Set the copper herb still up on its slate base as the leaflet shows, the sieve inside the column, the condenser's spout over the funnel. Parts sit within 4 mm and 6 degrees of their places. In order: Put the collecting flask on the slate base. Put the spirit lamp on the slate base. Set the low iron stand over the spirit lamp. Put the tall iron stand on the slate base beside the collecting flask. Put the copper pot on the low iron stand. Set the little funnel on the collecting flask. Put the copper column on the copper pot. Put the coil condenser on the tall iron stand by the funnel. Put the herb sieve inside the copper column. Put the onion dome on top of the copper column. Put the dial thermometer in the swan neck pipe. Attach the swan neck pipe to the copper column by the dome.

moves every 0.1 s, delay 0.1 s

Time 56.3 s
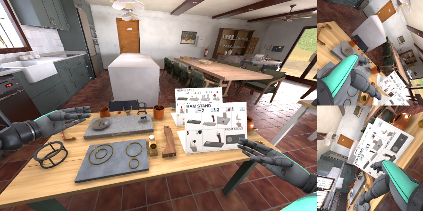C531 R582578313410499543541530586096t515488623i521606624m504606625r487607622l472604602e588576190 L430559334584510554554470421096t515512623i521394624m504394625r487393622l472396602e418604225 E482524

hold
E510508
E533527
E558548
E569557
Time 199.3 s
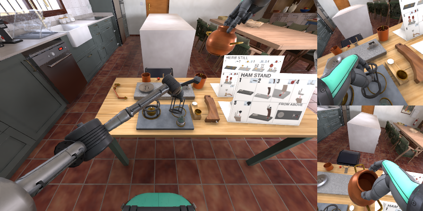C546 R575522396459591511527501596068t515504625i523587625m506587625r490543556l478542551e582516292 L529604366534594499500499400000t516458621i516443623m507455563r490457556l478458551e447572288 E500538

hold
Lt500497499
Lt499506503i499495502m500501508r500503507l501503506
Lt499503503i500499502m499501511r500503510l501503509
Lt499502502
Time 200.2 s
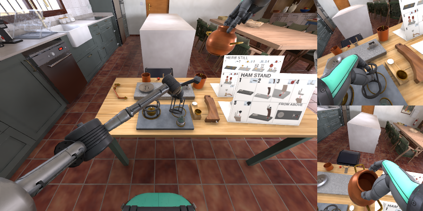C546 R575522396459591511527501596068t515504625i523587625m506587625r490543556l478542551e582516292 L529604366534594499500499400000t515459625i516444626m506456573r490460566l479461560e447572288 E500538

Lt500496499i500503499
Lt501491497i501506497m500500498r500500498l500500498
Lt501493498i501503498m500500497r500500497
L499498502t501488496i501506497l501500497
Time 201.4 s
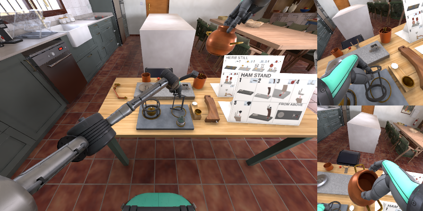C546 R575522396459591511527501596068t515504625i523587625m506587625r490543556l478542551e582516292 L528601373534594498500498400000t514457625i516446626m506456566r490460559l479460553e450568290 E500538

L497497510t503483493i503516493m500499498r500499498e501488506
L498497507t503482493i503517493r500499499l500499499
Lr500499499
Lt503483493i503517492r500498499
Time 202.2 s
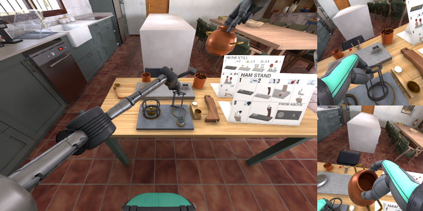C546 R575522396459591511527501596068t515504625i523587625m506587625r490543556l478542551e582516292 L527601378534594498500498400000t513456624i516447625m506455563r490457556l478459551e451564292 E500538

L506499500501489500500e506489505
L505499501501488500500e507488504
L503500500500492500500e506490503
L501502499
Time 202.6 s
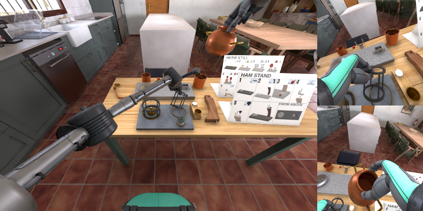C546 R575522396459591511527501596068t515504625i523587625m506587625r490543556l478542551e582516292 L529601379534594504514499401000t513454623i521448625m506455563r490457556l478459551e453560293 E500538

L500501497e497497502
L500500493e493497503
L499498490e491499502
L499498488e491503500
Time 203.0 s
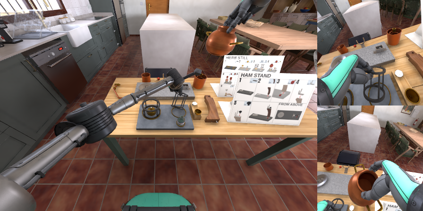C546 R575522396459591511527501596068t515504625i523587625m506587625r490543556l478542551e582517292 L529602378534594505517499401000t512454623i521448625m506455563r490457556l478459551e452558294 E500538

L499499486e491505500
L500500485
L500500484
Ri498481498 L500502484
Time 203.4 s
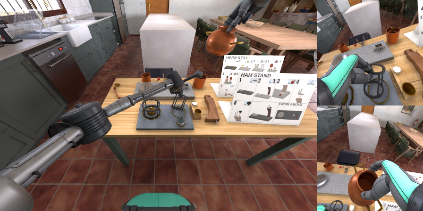C546 R575522396459591511527501596068t515504625i523587625m506587625r490543556l478542551e582516292 L529602372534594505517499401000t512454623i521449625m506455563r490457556l478459551e448560294 E500538

L499503484
L499504484
L499505485
L500506486
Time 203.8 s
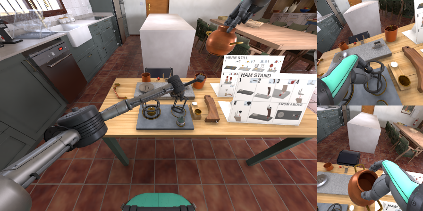C546 R575522396459591511527501596068t515504625i523587625m506587625r490543556l478542551e582516292 L529603366534594505517499401000t512454623i521449625m506455563r490457556l478459551e444563293 E500538

L501506487
L500506488
L500505489
L500505490
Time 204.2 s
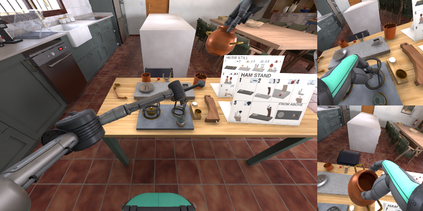C546 R575522396459591511527501596068t515504625i523587625m506587625r490543556l478542551e582516292 L529606360534594505517499401000t512453623i521450625m506455563r490457556l478459551e442566292 E500538

L500505491
L500505493e498500500
L500504495
L499503496
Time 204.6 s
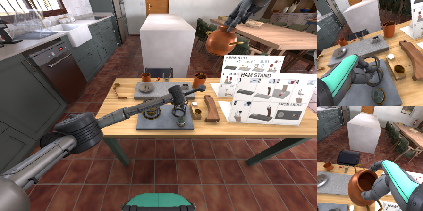C546 R575522396459591511527501596068t515504625i523587625m506587625r490543556l478542551e582516293 L530608357534594505517499401000t512453623i521450625m506455563r490457556l478459551e441567291 E500538

L500503497
hold
hold
L500500501501500500500
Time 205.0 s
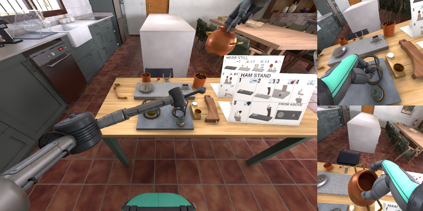C546 R575522396459591511527501596068t515504625i523587625m506587625r490543556l478542551e582517293 L530609356534594505517499401000t512453623i521450625m506455563r490457556l478459551e440568291 E500538

L501499501504500499500t506477489i500522488
Rt502535496i499481499 L501499502507500498500t507471484i501528483
L501499501510500498500t508471484
L501499500511500498500t511473485
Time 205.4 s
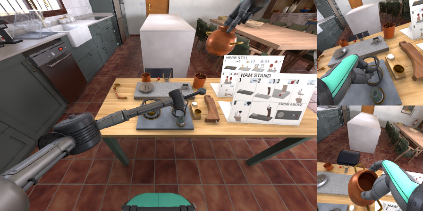C546 R575522396459591511527501596068t515504625i523587625m506587625r490543556l478542551e582517292 L530609356535593510517505402000t509451622i519453623m506455563r490457556l478459551e440568290 E500538

L501499500511500498500i504524486
L501498500510500498500
L500499500508500499500
L500499499
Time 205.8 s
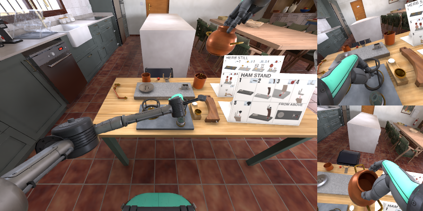C546 R575522396459591511527501596068t514504624i523587626m506587625r490543556l478542551e582516292 L530608357536590525518520404000t508449621i518454623m506455563r490457556l478459551e438571289 E500538

hold
hold
L500499500t509480491i503518490
Lt503493497i501507497
Lt500501500i500499500
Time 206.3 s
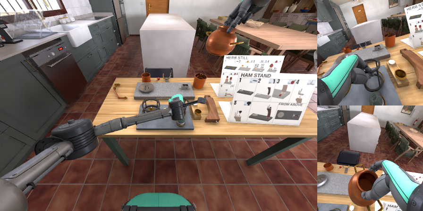C546 R575522396459591511527501596068t514504624i523587626m506587625r490543556l478542551e582516292 L530608358536589528518523404000t508450621i518454623m506455563r490457556l478459551e437572288 E500538

Li500499500
Lt501501500i500499500
Lt502501500i500498500
L500499499t503507501i499493500m500500502r500501501l500501501
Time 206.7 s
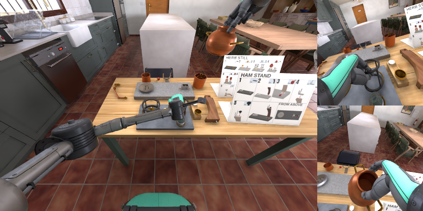C546 R575522396459591511527501596068t514504624i523587626m506587625r490543556l478542551e582516292 L530608358536589528518523404000t506452621i518452624m506455563r490457556l478459551e437572288 E500538

Lt507518502i498485501m500502504r500501502l500501504
Lt509528502i497480502m500501507r500502507l500501503
Lt508523502m500500504l501501505
Lt503510501i499492501m500500502r500502510l501501504
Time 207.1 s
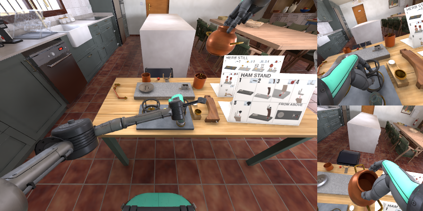C546 R575522396459591511527501596068t514504624i523587626m506587625r490543556l478542551e582517292 L530608358536589528518523404012t514473623i516435625m506456568r490459560l478460554e437572288 E500538

Lt500500501m500500502l501501504
L499498499i500498500m500500502r499500506
L497492497m500500502r499500501
L494486495t500501500m500500502r500500499l500500501e491494503
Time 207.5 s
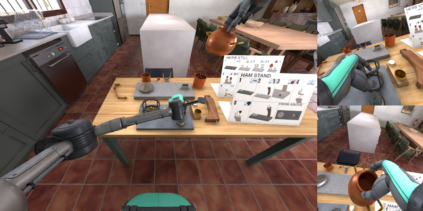C546 R575522396459591511527501596068t514504624i523587626m506587625r490543556l478542551e582516292 L530608357536589528518523404019t515477624i516430625m506456571r490460569l479461559e437572288 E500538

L493484495498502502500t500501500m500500502
L494485497496503505500t500503500i500497500m500500502r500500498
L496485502493504507500m500500502
L498488505491505508500t500503500
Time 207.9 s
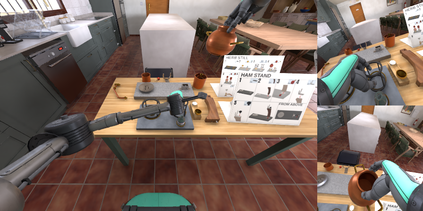C546 R575522396459591511527501596068t514504624i523587626m506587625r490543556l478542551e582516292 L527601356533591524514520403021t515478624i516428625m506456573r490460567l479461560e434568290 E500538

L500490509491506509500t500503500i499498500m500500501
L502493512491507510500t500503500i499497500
L503494514491506509500t500503500i499497500
L503496514491506509500i500498500
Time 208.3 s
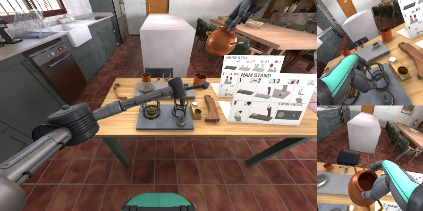C546 R575522396459591511527501596068t514504624i523587626m506587625r490543556l478542551e582516292 L527598360522597507503507400026t515482624i515425625m506456574r490460567l479461560e439561294 E500538

L503496513491506509500t500504500i500497500
L504496513492506509500t500502500
L504497512493505508500t500504500i500496500e525478504
L502498510494504507500e522477503
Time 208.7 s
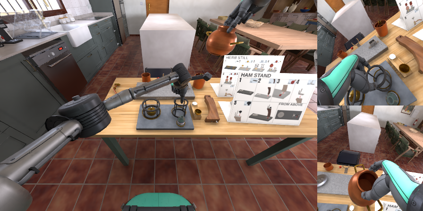C546 R575522396459591511527501596068t514504624i523587626m506587625r490543556l478542551e582516292 L529597365510599492494493400031t515485624i515422625m506456574r490460567l479461560e449554296 E500538

L500497506e513486501
L500497501499501501500e505495500
hold
hold
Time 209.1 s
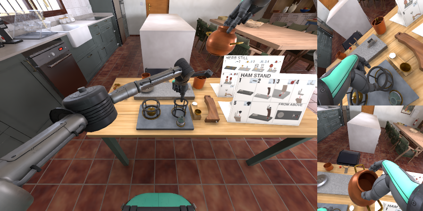C546 R575522397459591511527501596068t514504624i523587626m506587625r490543556l478542551e582516292 L529597367505599487491488401034t515487624i515419625m506456574r490460567l479461560e456548297 E500538

hold
Lt500503501i501496501m500500505
Lt500510501i503488501m499495523
Lt500518500i505482500m499472544
Lt501520498i506483499m499448543
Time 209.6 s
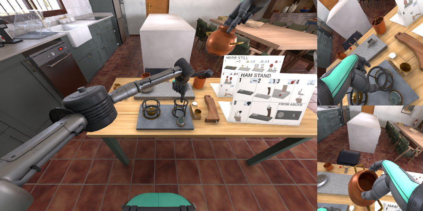C546 R575522396459591511527501596068t514504624i523587626m506587625r490543556l478542551e582517292 L529597367505599488491488401045t514494625i517411626m506455589r490460567l479461560e455548297 E500538

Lt501515498i506489499m500445527
Li504493498m502462507
Lt500503499
Lm501494499
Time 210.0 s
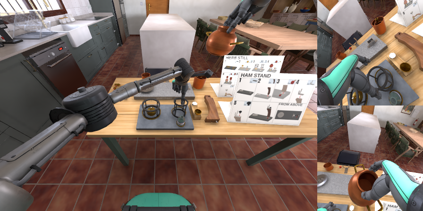C546 R575522396459591511527501596068t514504624i523587626m506587625r490543556l478542551e582517292 L529597367505599488491488401096t515512623i523397625m506397626r490460567l479461560e455548297 E500538

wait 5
Rt504535495m500484497
hold
hold
hold
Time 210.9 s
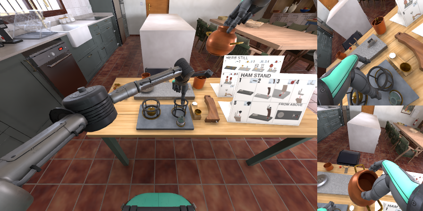C546 R575522396459591511527501596068t515504624i523587626m506587625r490543556l478542551e582517292 L529597367505599488491488401096t515512623i523399626m506394625r490460567l479461560e455548297 E500538

hold
hold
hold
hold
hold
hold
hold
hold
hold
hold
Rt502535495
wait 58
L500513496500497500500e500500500
L500525494499495499500e500500501
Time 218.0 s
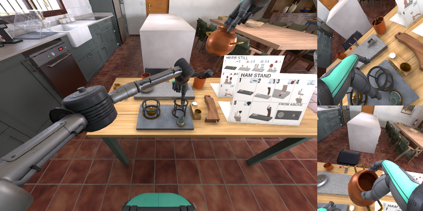C546 R575522396459591511527501596068t515504624i523587626m506587625r490543556l478542551e582517292 L529597367505599488491488401096t515512623i523398625m506394625r490460567l479461560e455548297 E500538

Rt501535496 L500526494498495499500e501500500
L499520497e502502499
L500510498500498500500
L500503498
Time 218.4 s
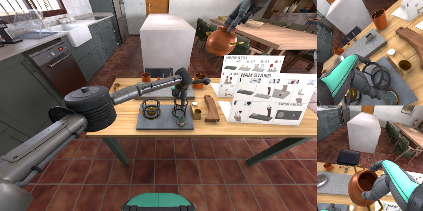C546 R575522396459591511527501596068t513504624i523587626m506587625r490543556l478542551e582517292 L529607365506599486498486401096t515512623i523397625m506394625r490460567l479461560e456549296 E500538

hold
Rt504536496 Li500496499
hold
hold
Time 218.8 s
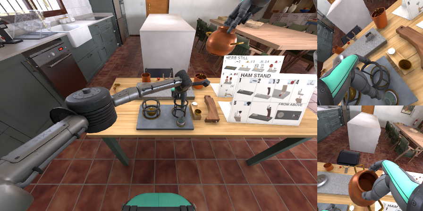C546 R575522397459591511527501596068t513503624i523587626m506587625r490543556l478542551e582517292 L529608365507599487499487401096t515512623i523396625m506394625r490460567l479461560e456549296 E500538

hold
Li500501500
hold
Rt505536495
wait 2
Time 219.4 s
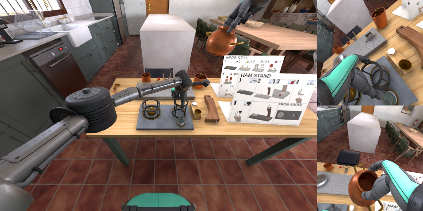C546 R575522397459591511527501596068t513504624i523587626m506587625r490543556l478542551e582517292 L529608365507599487499487401096t515512623i523395624m506394625r490460567l479461560e456549296 E500538

hold
hold
hold
Lt500490501i500509501m500506500
hold
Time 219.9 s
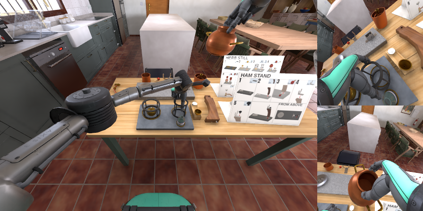C546 R575522397459591511527501596068t514504624i523587626m506587625r490543556l478542551e582517292 L529608365507599487499487401096t515512623i523395624m506394625r490460567l479461560e456549296 E500538

Lt500491501i500508501m500506500
Lt500493500i500506500m500506500
Lt500493500i500506500m500506500
Lt500498500i500505500m500506500
